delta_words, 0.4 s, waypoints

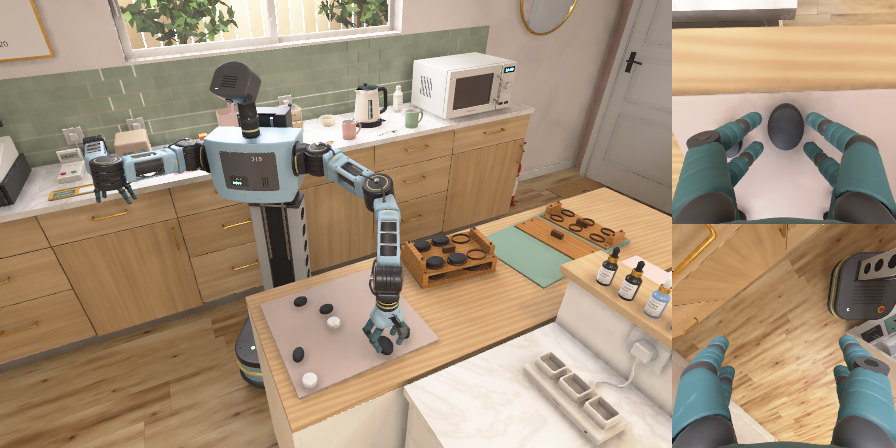R -895 735 1385, 0 100 0, 99 0 -16, 112, tips 19 -66 131, 19 66 131, -19 66 131, -19 -66 131. L 104 875 761, 0 100 0, -93 0 -37, 45, tips 19 31 131, 19 -31 131, -19 -31 131, -19 30 131. Base. Camera 916, -2 54 84, 100 4 0

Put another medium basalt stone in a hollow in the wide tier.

R right 0 L left 1 down 16 away 1 tipaway 0 close 8t500494500i500506500m500506500r500494500 B500500500
